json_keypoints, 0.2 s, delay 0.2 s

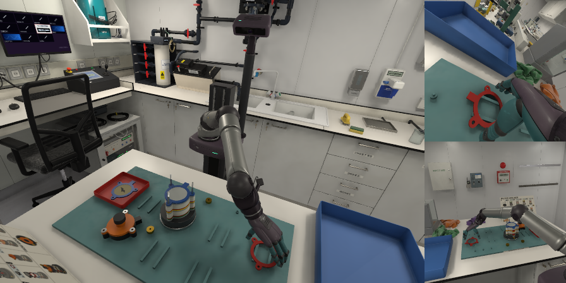R 611 478 53, -1 0 -100, 17 99 0, 96, tips 15 -12 123, 21 106 124, 4 106 125, -13 107 121, -28 104 102. Base. Camera 1087 473 661, -81 -35 -47, -43 90 6
{"arm": {"points": [611.8, 477.5, 172.5, 601.1, 420.7, 52.5, 620.6, 535.0, 52.7], "thumb": [14.7, -12.3, 122.6], "index": [21.1, 105.9, 124.1], "middle": [4.0, 106.1, 125.3], "ring": [-12.8, 107.2, 121.5], "little": [-27.8, 104.3, 102.3]}, "base": [0.0, 0.0, 0.000]}

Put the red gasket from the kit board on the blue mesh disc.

{"arm": {"points": [616.0, 479.7, 146.2, 606.4, 429.7, 26.1, 621.0, 531.4, 26.4], "thumb": [14.7, 7.6, 126.0], "index": [21.1, 98.6, 126.6], "middle": [4.0, 101.0, 125.3], "ring": [-12.8, 98.8, 121.6], "little": [-27.7, 99.2, 104.9]}, "base": [0.0, -0.1, 0.000]}
